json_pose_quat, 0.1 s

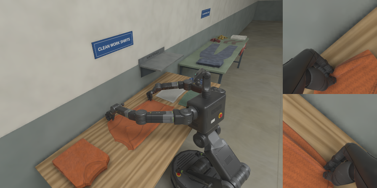R 689 53 17, 2 1 -100, 96 27 2, 0, tips 15 35 125, 21 48 125, 4 50 126, -13 47 122, -28 49 110. L 673 549 17, 3 0 -100, -98 -20 -3, 0, tips 15 -37 125, 21 -52 126, 4 -49 126, -13 -47 122, -27 -49 109. Base. Camera -501 1002 1045, 69 -49 -53, -60 -80 -5
{"right": {"position": [0.689, 0.053, 0.017], "rotation": [0.006, 0.604, 0.797, 0.009], "gripper": 0.000, "thumb": [0.015, 0.035, 0.125], "index": [0.021, 0.048, 0.125], "middle": [0.004, 0.050, 0.126], "ring": [-0.013, 0.047, 0.122], "little": [-0.028, 0.049, 0.110]}, "left": {"position": [0.673, 0.549, 0.017], "rotation": [0.010, -0.775, 0.632, -0.009], "gripper": 0.000, "thumb": [0.015, -0.037, 0.125], "index": [0.021, -0.052, 0.126], "middle": [0.004, -0.049, 0.126], "ring": [-0.013, -0.047, 0.122], "little": [-0.027, -0.049, 0.109]}, "base": [0.000, 0.000, 0.000]}

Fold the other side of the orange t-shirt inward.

{"right": {"position": [0.689, 0.053, 0.019], "rotation": [0.007, 0.604, 0.797, 0.010], "thumb": [0.015, 0.049, 0.120], "index": [0.021, 0.043, 0.123], "middle": [0.005, 0.045, 0.124], "ring": [-0.013, 0.048, 0.122], "little": [-0.028, 0.050, 0.109]}, "left": {"position": [0.670, 0.549, 0.025], "rotation": [0.008, -0.775, 0.632, -0.007], "thumb": [0.016, -0.050, 0.121], "index": [0.020, -0.045, 0.124], "middle": [0.004, -0.045, 0.124], "little": [-0.028, -0.049, 0.110]}}
